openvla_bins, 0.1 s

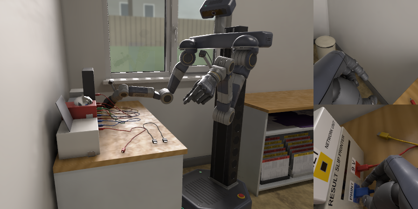R -407 20 1509, -82 56 -10, -8 5 100, 0, tips 5 38 122, 15 62 126, 7 44 64, -10 42 57, -22 41 52. L 116 -18 843, -73 65 22, 9 -23 97, 18, tips 15 -24 124, 15 -71 125, 6 -43 74, -10 -40 66, -21 -39 60. Base. Camera 1175, 0 -97 -23

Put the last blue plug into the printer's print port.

128 128 128 128 128 128 18 127 122 129 127 135 129 128 128 128 128 128 127 128 127 129 128 128 128 128 128 128 49 128 128 128 128 128 128 128 128 128 128 128 128 128 128 128 128 128 128
